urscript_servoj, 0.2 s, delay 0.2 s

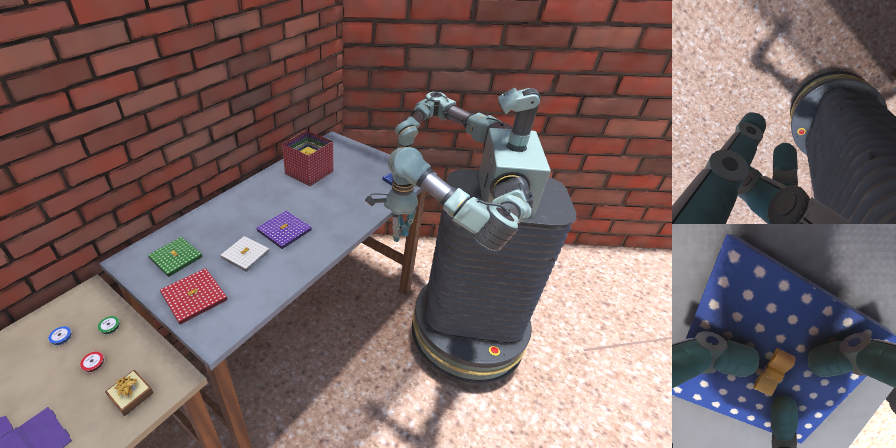R joints 91 52 -93 124 -125 106 81, 408 -230 836, 0 0 -100, -74 67 0, 36, tips 0 -26 132, 22 13 132, -22 13 132. L joints 143 64 -117 97 -119 139 -68, 402 422 1085, 0 0 -100, 69 -72 0, 32, tips 0 -34 130, 16 -14 157, -15 -7 155. Torso joints 259. Base. Camera 409 1422 1936, 14 -75 -64, -98 -17 -1
servoj([1.5856, 0.9050, -1.6249, 2.1603, -2.1766, 1.8495, 1.4074]) # right
rq_move(191) # right
set_thumb([0.000, -0.026, 0.132]) # right
set_index([0.022, 0.013, 0.132]) # right
set_middle([-0.022, 0.013, 0.132]) # right
servoj([2.4948, 1.1155, -2.0442, 1.6886, -2.0802, 2.4310, -1.1878]) # left
rq_move(198) # left
set_thumb([0.000, -0.034, 0.130]) # left
set_index([0.016, -0.014, 0.157]) # left
set_middle([-0.015, -0.007, 0.155]) # left
set_torso([0.259])
set_base([0.000, 0.000, 0.0000])

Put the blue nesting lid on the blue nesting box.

servoj([1.5843, 0.9053, -1.6251, 2.1598, -2.1776, 1.8486, 1.4073]) # right
rq_move(210) # right
set_thumb([0.000, -0.020, 0.132]) # right
set_index([0.017, 0.010, 0.132]) # right
set_middle([-0.017, 0.010, 0.132]) # right
rq_move(197) # left
set_thumb([0.000, -0.033, 0.130]) # left
set_middle([-0.015, -0.008, 0.155]) # left
set_base([0.000, 0.000, -0.0002])
